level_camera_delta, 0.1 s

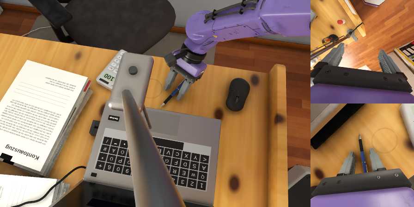R 44 690 359, -33 86 -38, -75 0 67, 40. L 247 364 -226, 0 100 0, 56 0 -83, 94. Camera 712, -2 91 42, 100 2 0

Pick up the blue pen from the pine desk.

R500507500500500500500
